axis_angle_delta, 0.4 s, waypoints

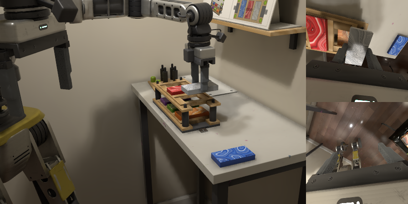R 348 -205 295, 0 0 -100, 0 -100 0, 110. L 472 330 144, 1 0 -100, 64 -77 1, 51. Base. Camera 701 -591 465, -36 86 -37, 93 37 -5

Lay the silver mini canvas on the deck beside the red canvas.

right position: 0.0 0.0 0.0; rotation: -0.84 -0.55 -0.01 0.1
left position: -3.6 3.7 -3.0; rotation: -0.01 1.00 -0.05 0.3; gripper: 4.3
base: 0.0 0.0 0.0
